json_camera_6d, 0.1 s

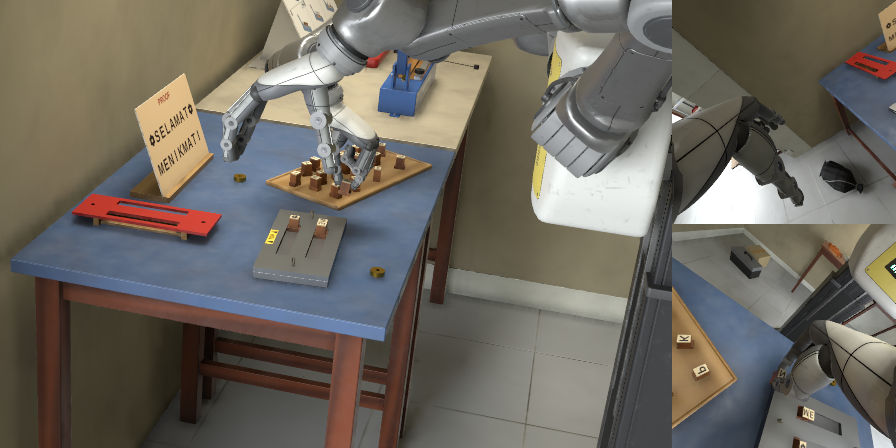R 22 -80 2026, -18 90 41, 96 26 -15, 4, tips 16 35 134, 17 63 136, 7 48 68, -11 47 60. L -65 -86 1398, -9 91 40, 98 16 -15, 104, tips 9 10 133, 25 -112 135, 6 -113 135, -11 -113 131. Base. Camera 815, 9 -91 -40
{"right": {"position": [0.022, -0.080, 2.026], "rotation": [0.236, -0.363, 0.901, 0.955, 0.257, -0.147], "gripper": 0.004, "thumb": [0.016, 0.035, 0.134], "index": [0.017, 0.063, 0.136], "middle": [0.007, 0.048, 0.068], "ring": [-0.011, 0.047, 0.060]}, "left": {"position": [-0.065, -0.086, 1.398], "rotation": [0.204, -0.372, 0.905, 0.975, 0.158, -0.155], "gripper": 0.104, "thumb": [0.009, 0.010, 0.133], "index": [0.025, -0.112, 0.135], "middle": [0.006, -0.113, 0.135], "ring": [-0.011, -0.113, 0.131]}, "base": [0.000, 0.000, 0.000]}

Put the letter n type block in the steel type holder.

{"right": {"position": [-0.001, -0.054, 1.973], "rotation": [0.185, -0.370, 0.910, 0.961, 0.262, -0.089], "gripper": 0.000, "thumb": [0.017, 0.047, 0.131], "index": [0.019, 0.051, 0.132], "middle": [0.007, 0.048, 0.068], "ring": [-0.011, 0.047, 0.060]}, "left": {"position": [-0.065, -0.086, 1.398], "rotation": [0.205, -0.375, 0.904, 0.975, 0.158, -0.155], "gripper": 0.104, "thumb": [0.009, 0.010, 0.133], "index": [0.025, -0.112, 0.135], "middle": [0.006, -0.113, 0.135], "ring": [-0.011, -0.113, 0.131]}, "base": [0.000, 0.000, 0.000]}
